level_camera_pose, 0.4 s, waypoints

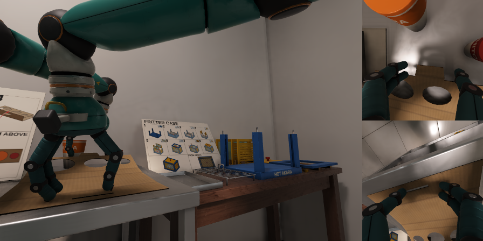R -168 69 290, 0 97 26, -98 5 -21, 66, tips 0 -42 146, 12 41 146, -12 41 147. L -323 34 565, -26 96 5, 83 20 51, 96, tips 0 75 145, 12 -38 147, -12 -37 146. Base. Head 15 -8. Camera 93, 0 -14 99, 100 0 0
R458517322500597526402505479066t500500500i500500500m500500500 L419508391474596505583520551096t500500500i500500500m500500500 B500500500 E500500

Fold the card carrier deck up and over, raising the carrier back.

R458520322503596526403509479073i500512502m500501500 L420506390473596506586521547095i500499500
